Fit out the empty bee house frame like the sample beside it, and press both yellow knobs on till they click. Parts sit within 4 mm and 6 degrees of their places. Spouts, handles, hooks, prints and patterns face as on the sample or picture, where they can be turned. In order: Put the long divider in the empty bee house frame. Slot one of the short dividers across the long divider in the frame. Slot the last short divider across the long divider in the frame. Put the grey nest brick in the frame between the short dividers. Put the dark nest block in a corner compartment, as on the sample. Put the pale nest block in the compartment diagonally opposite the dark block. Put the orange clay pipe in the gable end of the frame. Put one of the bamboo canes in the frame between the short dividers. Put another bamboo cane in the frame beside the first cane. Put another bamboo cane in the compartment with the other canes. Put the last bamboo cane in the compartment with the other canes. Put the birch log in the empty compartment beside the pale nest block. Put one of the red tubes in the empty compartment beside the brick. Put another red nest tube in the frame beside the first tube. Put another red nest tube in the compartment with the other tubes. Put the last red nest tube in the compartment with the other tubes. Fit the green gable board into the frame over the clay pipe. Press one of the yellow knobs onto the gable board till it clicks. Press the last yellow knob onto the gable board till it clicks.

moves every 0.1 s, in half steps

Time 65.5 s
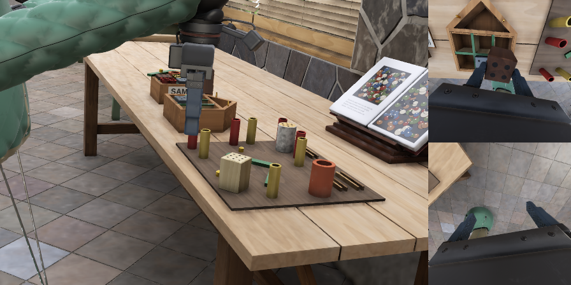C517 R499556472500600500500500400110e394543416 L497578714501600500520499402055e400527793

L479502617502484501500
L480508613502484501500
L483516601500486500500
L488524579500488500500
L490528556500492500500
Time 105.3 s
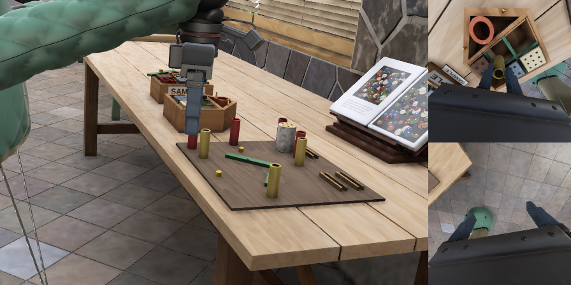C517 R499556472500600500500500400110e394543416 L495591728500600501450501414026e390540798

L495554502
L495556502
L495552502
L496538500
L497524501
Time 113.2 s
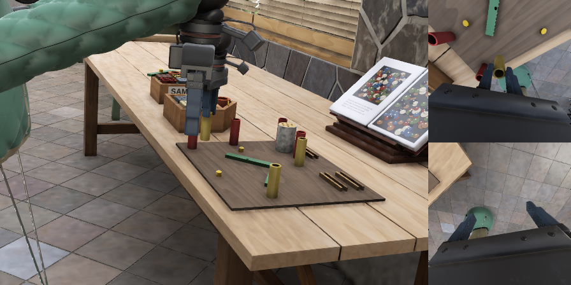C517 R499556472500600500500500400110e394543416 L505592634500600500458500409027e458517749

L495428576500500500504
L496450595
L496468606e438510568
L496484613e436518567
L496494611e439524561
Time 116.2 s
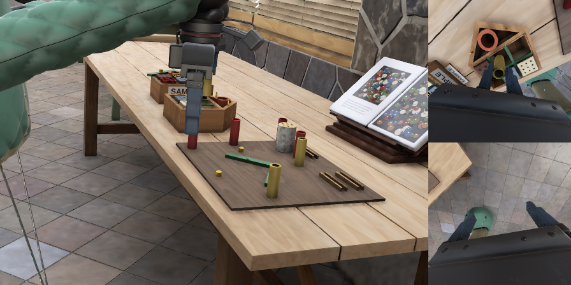C517 R499556472500600500500500400110e395544416 L502584727500600500457500410026e396536795

hold
L497502501503500499500
L495506502
L495512502
L497516503
L499518502
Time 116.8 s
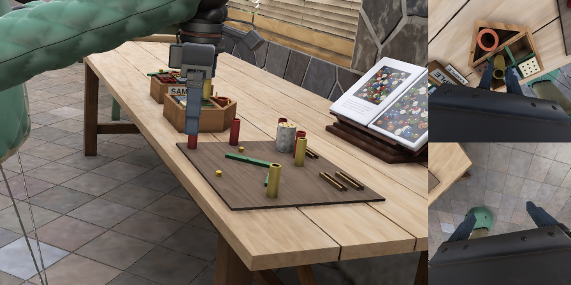C517 R499556472500600500500500400110e395544416 L502586727500600501457501410026e395537796

L498518499
L497522501
L497528503
L496542509
L496552516e499508502
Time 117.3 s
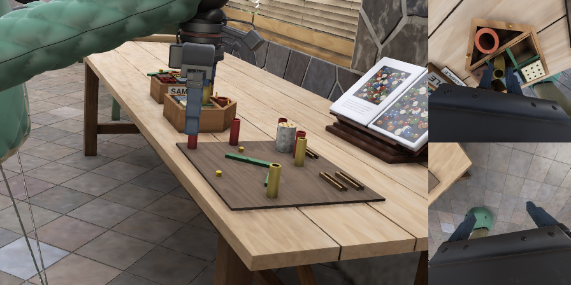C517 R499556472500600500500500400110e395544416 L502594728500600501457501410026e395539796

L495556517e499508502
L497550514
L497538507
L497524503
L498510499
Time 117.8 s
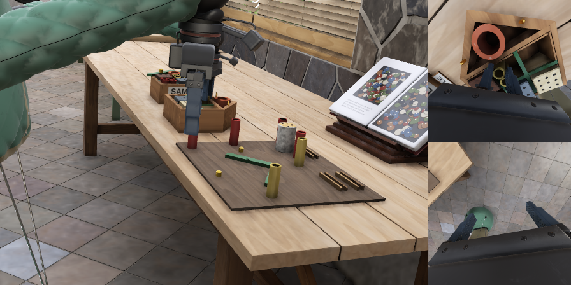C517 R499556472500600500500500400110e394543416 L501606731500600501457501410026e393542797

hold
hold
hold
L497498501500500500510
L497498501500500500504
hold
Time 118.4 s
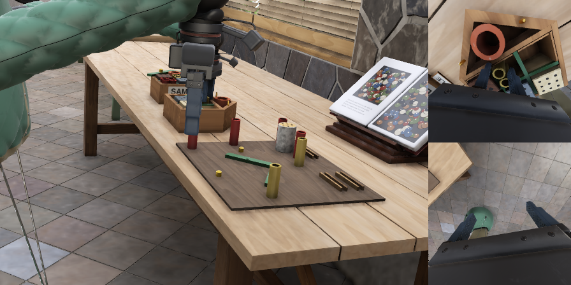C517 R499556472500600500500500400110e394543416 L501607731500600501457501410036e394542797

hold
hold
hold
L500486500
L500468500
L507458488
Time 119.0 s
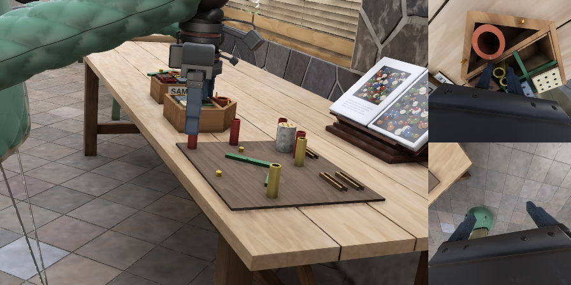C517 R499556472500600500500500400110e394543416 L501604731500600501457501410030e394541797

L522458468
L538468442500500500513e571466473
L554480420e596460459
L561490412e606462450
L565494408
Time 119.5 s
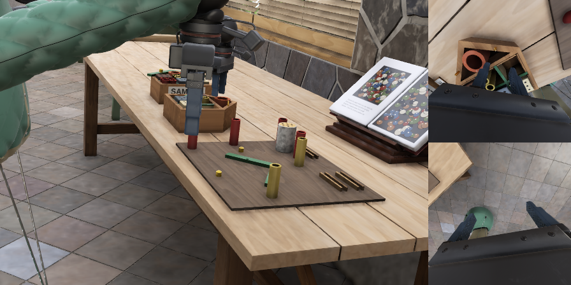C517 R499556472500600500500500400110e395544416 L512598715500600501457501410043e410534790

L562494411
L562496411
L562498411e600482435
L565498410e598480429
L565498410e595482424
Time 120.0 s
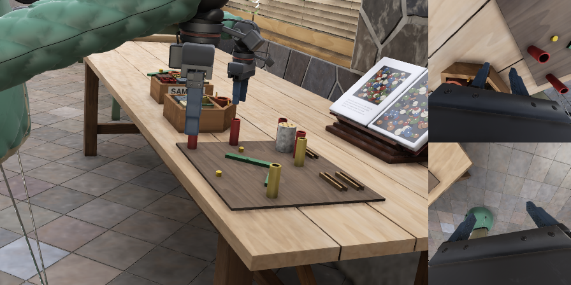C517 R499556472500600500500500400110e394543416 L529597692500600501457501410043e435528775

L564498411498498499500e592490423
L562496411e589494419
L565496410e586496414
L564500411e583500411
L564498411e581502407
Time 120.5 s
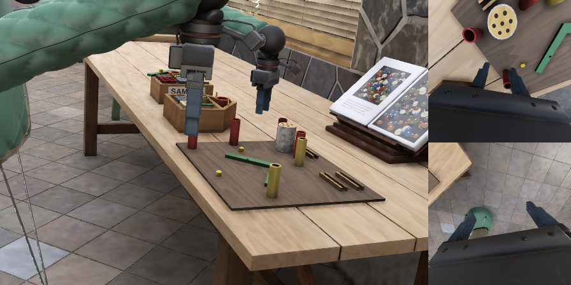C517 R499556472500600500500500400110e394544416 L547598668500600501458501409043e455525755

L561496413e574504407
L562496411e572508402
L564498411e569512398
L564496411e567512393
L559498418e558516398
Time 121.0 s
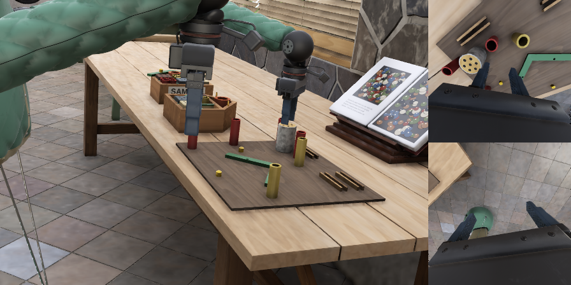C517 R499556472500600500500500400110e394543416 L564597645500600501458500409043e472525731

L549498431e551518406
L535500450e536518428
L523500464e527516444
L511502483e519516463
L504500495498500499500e512512477
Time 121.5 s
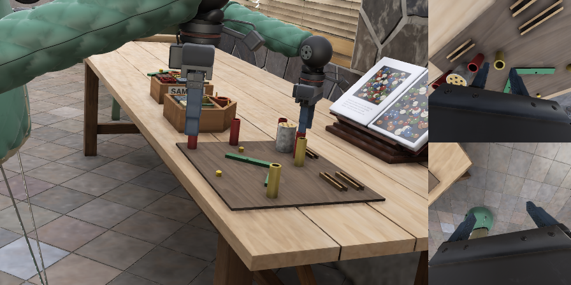C517 R499556472500600500501500400110e394543416 L573598632500600501458501409043e479527717

hold
hold
hold
hold
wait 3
L498496506
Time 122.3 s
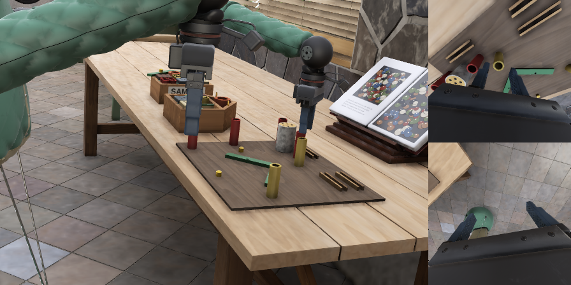C517 R499556472500600500500500400110e394543416 L573598632500600500458500409043e479527717

hold
hold
hold
L497512501
L496524500
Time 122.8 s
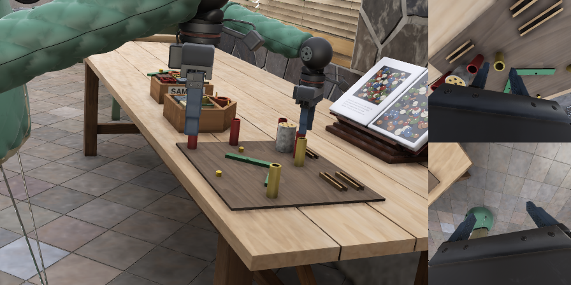C517 R499556472500600500500500400110e394543416 L573600632500600500458500409043e479527718

L496532500
L497530501
L499524502
L497514501
L497504501
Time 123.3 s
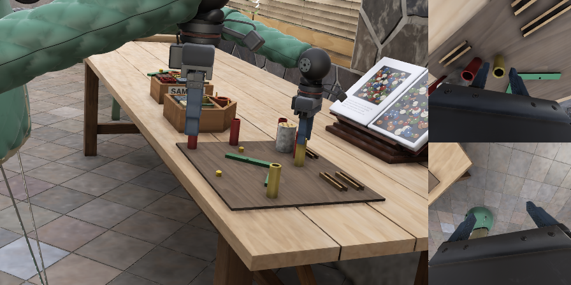C517 R499556472500600500500500400110e394543416 L573607632500600500458500409043e480531718

hold
L497498503500500500495
hold
L499498502500500500495
L499496502500500500495
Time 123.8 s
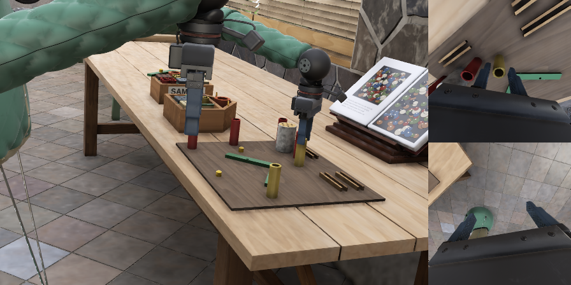C517 R499556472500600500500500400110e394543416 L573607632500600500458500409038e480531718

hold
L497496503500500500495
L497498501500500500495
L497498501
L497498501500500500495
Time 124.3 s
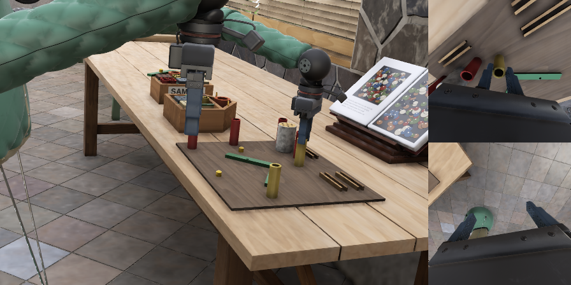C517 R499556472500600500500500400110e394543416 L573607632500600500458500409027e480531717

hold
hold
L497496501501500498495
L497496501501500498495
L499496504500500500504
hold
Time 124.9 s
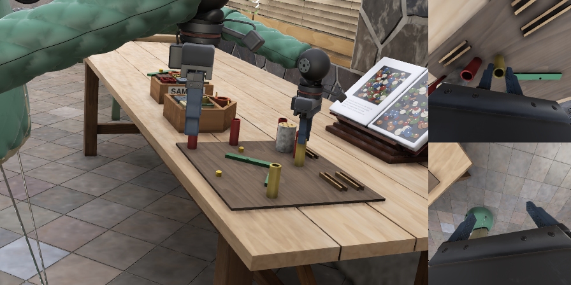C517 R499556472500600500500500400110e394543416 L572607632500600501458501409027e480531718

L497494501
L497476503e507496483
L493450506e503482488
L484422517e491470505
L475406531e484464519
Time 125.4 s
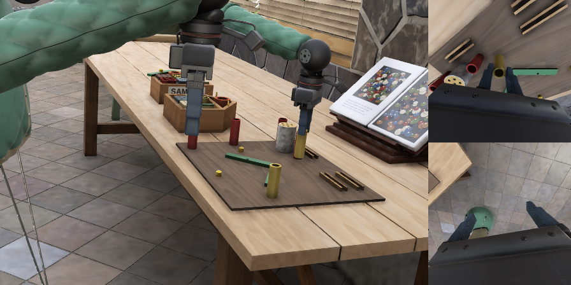C517 R499556472500600500501500400110e394543416 L571598633500600501458501409026e478526719

L459414553e472468543
L446428569e463474560
L434452583e454484576
L429472590e450494581
L428488592e448502580
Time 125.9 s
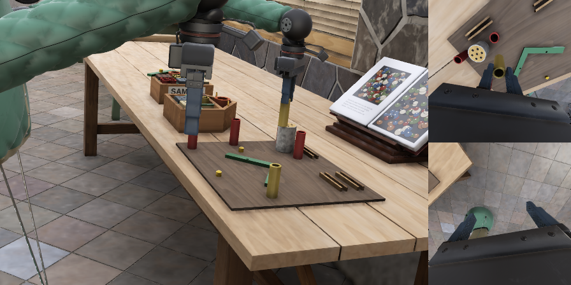C517 R499556472500600500500500400110e394543416 L558583650501600500458501409026e466518739

L426496593e444508581
L427498591e440510579
L427498591e439516577
L427498591e436514573
L426498593e430516573
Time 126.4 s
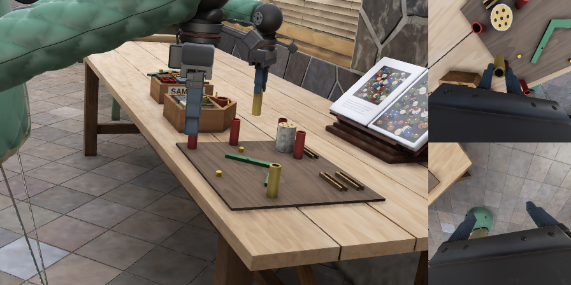C517 R499556472500600500500500400110e394543416 L539583673501600500458501409026e447520762

L423498594e427516570
L424498592e423520568
L427496589e423520562
L426498593e420526560
L426498593e416532559
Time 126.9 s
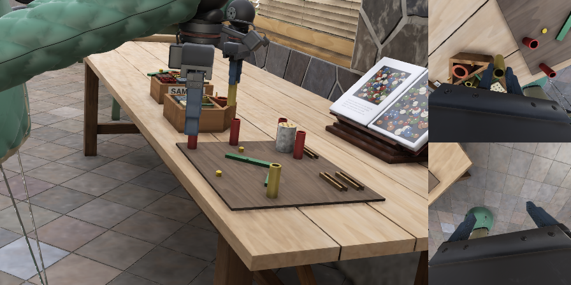C517 R499556472500600500500500400110e394543416 L520582697501600500458501409026e424525781

L428498592e416530552
L430498588e419530545
L435498582e421532541
L445500566500502500500e436528530
L461500549e456516519
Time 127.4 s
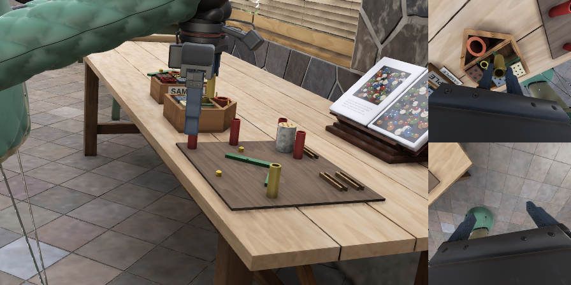C517 R499556472500600500500500400110e394543416 L503583718501600500458500409026e401533793

L474502533e474512511
L482504523
L489502511
hold
hold
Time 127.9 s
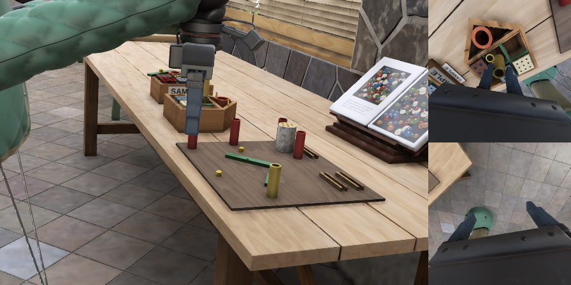C517 R499556472500600500500500400110e394543416 L500584723500600500457500410026e395536796

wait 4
L498498499
L499498497
hold
hold
hold
L497502501499500502500
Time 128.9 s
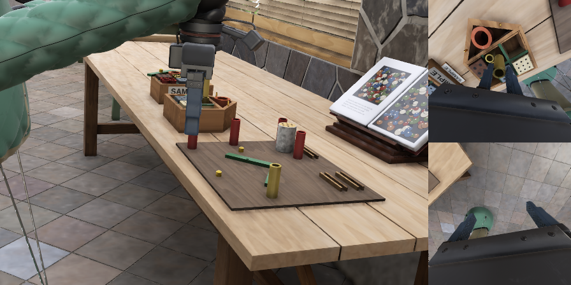C517 R499556472500600500500500400110e394543416 L500584723500600500457500410026e396535795

L495508502
L495514502
L497516501
L498516499
L498518499
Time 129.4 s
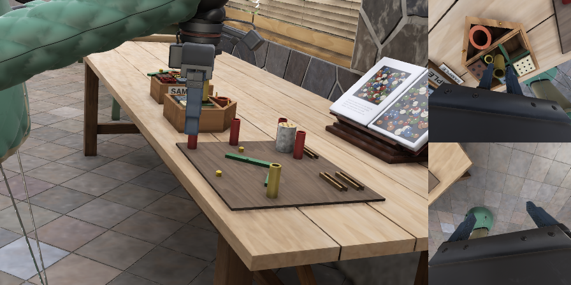C517 R499556472500600500500500400110e394543416 L499587723499600500457500410026e396537796

L497522501
L496530500
L489542496
L486554492
L485554494
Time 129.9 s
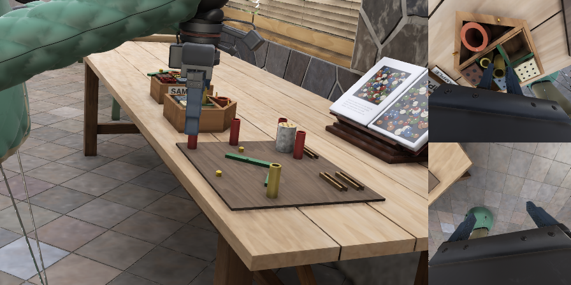C517 R499556472500600500500500400110e394543416 L498597722499600500457500410026e395540796

L487550495e507508499
L493538497e507500499
L496524499
hold
hold
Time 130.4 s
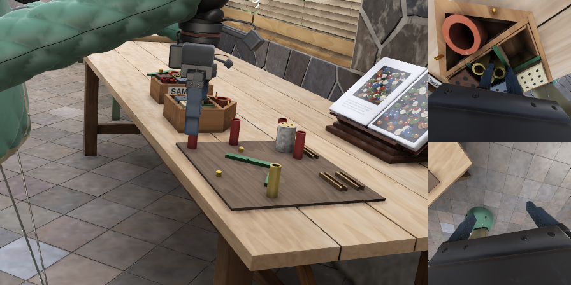C517 R499556472500600500500500400110e395544416 L496607722500600500457500410027e395541796

hold
L499498502500500500510
L499498502500500500504
hold
hold
L498488499
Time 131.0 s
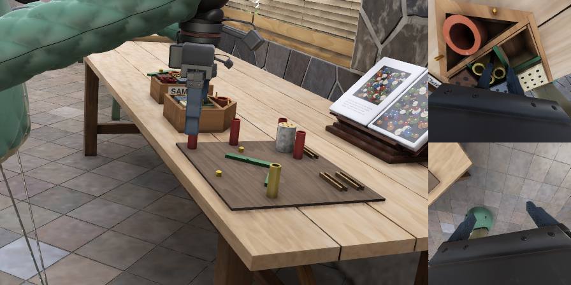C517 R499556472500600500500500400110e395544416 L497607722499600500457500410030e395541796

L498468499
L502456484
L512456460498498499500
L524468430500498500513
L530480409e591462461
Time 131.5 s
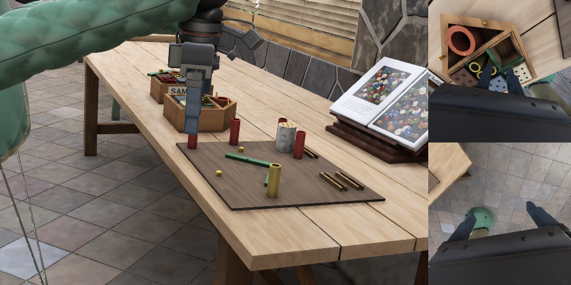C517 R499556472500600500500500400110e394544416 L499598714500600500458499409030e401537794

L534490395500498500500e601460452
L534494393e601466448
L533498392e600472443
L533498391498498499500e604474434
L535498393e601478431
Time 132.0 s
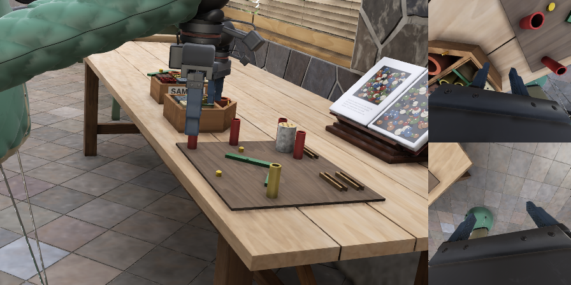C517 R499556472500600500500500400110e394543416 L509597686499600500460500409043e425528781

L536498394500498500500e598480428
L535496393e596482422
L535496393501498498500e590484422
L534498395499498497500e588488417
L534500395498498499500e585492413
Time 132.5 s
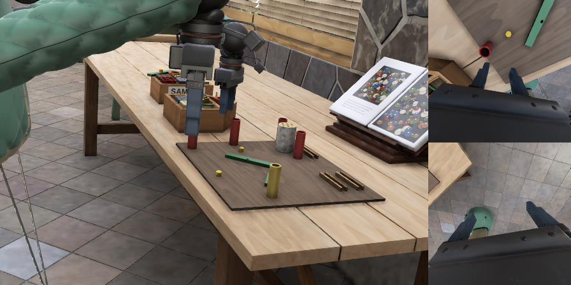C517 R499556472500600500500500400110e394543416 L518597658500600500461500408043e448523762

L536498394498498499500e582494408
L536496394e577496406
L534496395e574498403
L533498397500498500500e568498402
L534496395e565500399
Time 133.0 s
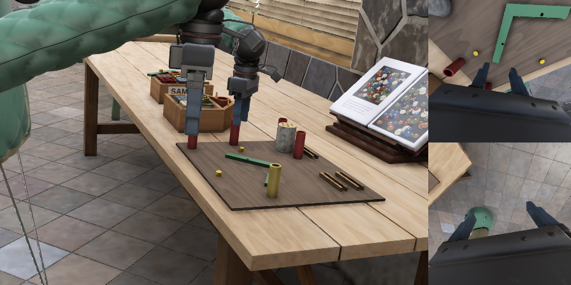C517 R499556472500600500500500400110e394543416 L528597630499600500463500407043e466520739

L534498395499498497500e562506395
L535496393499498497500e558510394
L534496395e552510392
L535498391498498499500e551514385
L536498394e545514384
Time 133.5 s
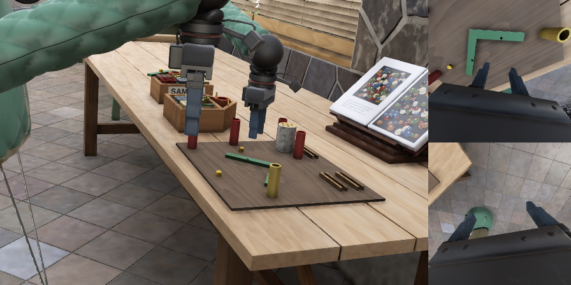C517 R499556472500600500500500400110e394543416 L537598602500600500464500407043e479520713

L536496396501498498500e539514382
L535496393501498498500e536520379
L532496401e531524385
L528498414498498499500e524524398
L521500437e516520418
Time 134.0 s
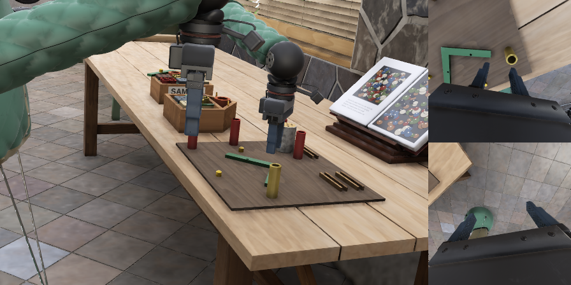C517 R499556472500600500500500400110e395543416 L546598576500600500466500406043e487523687

L512502460
L506502481
hold
L500498500
hold
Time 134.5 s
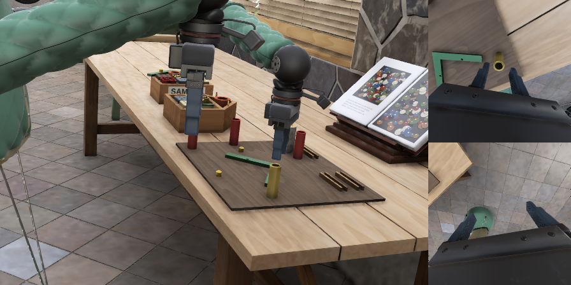C517 R499556472500600500500500400110e395543416 L549598570500600500466500406043e488524680

hold
hold
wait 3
L497496503
L498494506
hold
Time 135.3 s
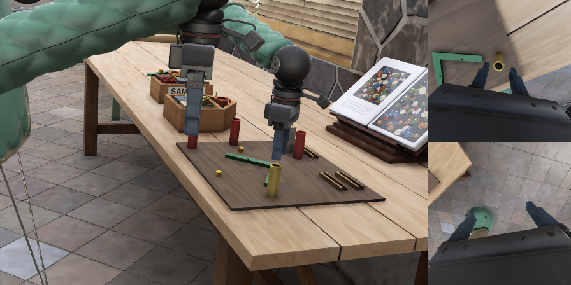C517 R499556472500600500500500400110e395543416 L549598570500600500466500406043e488524681

hold
L497498501
hold
L497504501
L497518501
L497528501500498500500
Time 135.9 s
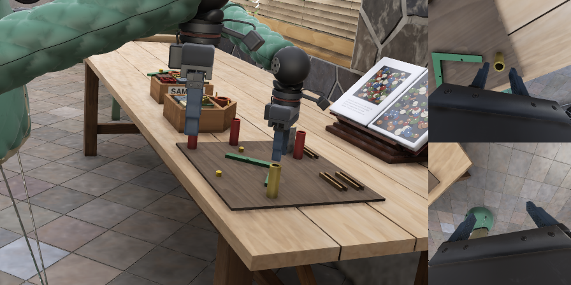C517 R499556472500600500500500400110e395543416 L549600570500600500466500406043e488525681

L497534501
L497526501
L497518501
L497508501
hold
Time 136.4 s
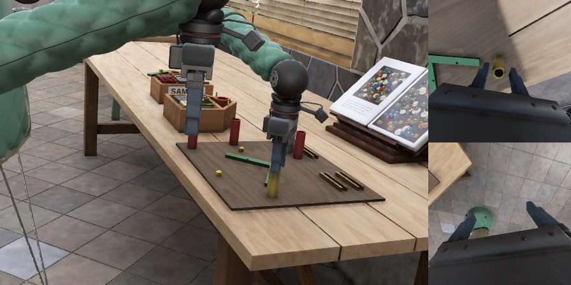C517 R499556472500600500500500400110e395543416 L549607570500600500467500406043e489529680

hold
L499496502500500500495
hold
L497498501500500500495
L497498501501500498495e502506484
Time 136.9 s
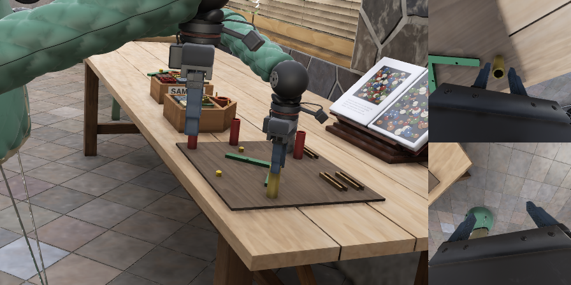C517 R499556472500600500500500400110e395543416 L549607570500600500467500406038e489529680

Le502506484
L497494501500500500495
L499496504
L499496504500500500495
hold
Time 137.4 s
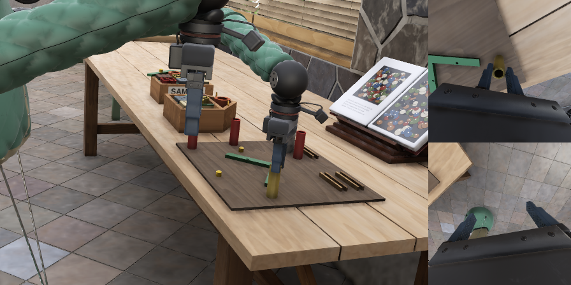C517 R499556472500600500500500400110e395543416 L549607570500600501467501406028e489528680

L497496501498500499495
hold
L497498501500500500495
hold
L497496501500500500495
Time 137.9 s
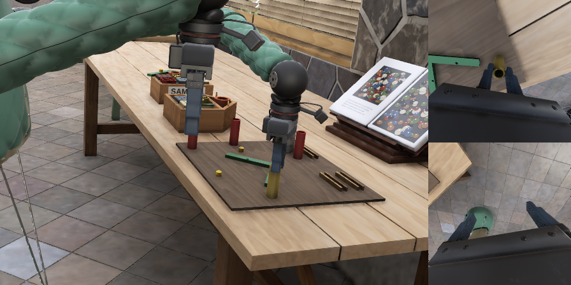C517 R499556472500600500500500400110e395543416 L548607570500600500467500406027e489528680

hold
hold
L499476504
L497452507e497484490
L494422521e494470504
L488408536e489462522
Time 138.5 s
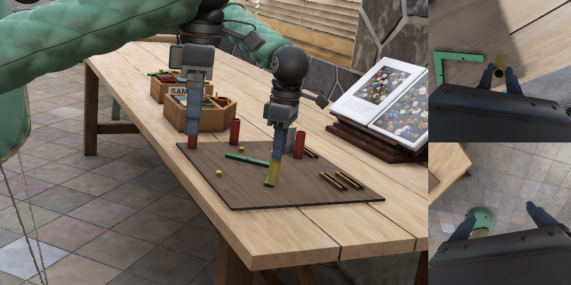C517 R499556472500600500501500400110e395543416 L548596572500600500467500406027e487523682

L480412561e486464546
L475426583e483472564
L472452596e479482578
L468470606e476490585
L467486608e474498586
